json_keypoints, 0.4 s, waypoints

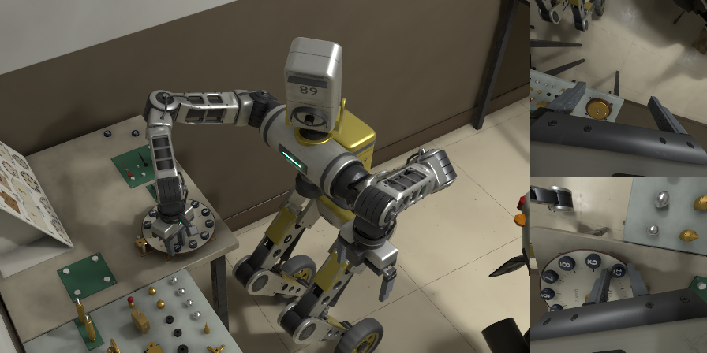R 465 -48 44, 0 0 -100, 96 28 0, 32. L 325 466 334, 0 0 -100, 0 100 0, 110. Base. Camera 1021 1009 1469, -45 -55 -70, -78 62 1
{"right": {"points": [465.1, -48.1, 164.5, 440.3, -55.3, 44.4, 490.4, -40.9, 44.5]}, "left": {"points": [324.7, 466.0, 454.3, 324.8, 531.0, 334.3, 325.0, 401.0, 334.3]}, "base": [0.0, 0.0, 0.000]}

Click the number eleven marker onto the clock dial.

{"right": {"points": [464.5, -49.6, 177.2, 439.5, -56.5, 57.2, 489.7, -43.0, 57.2]}, "left": {"points": [324.7, 466.0, 454.1, 324.8, 531.0, 334.1, 325.0, 401.0, 334.1]}}
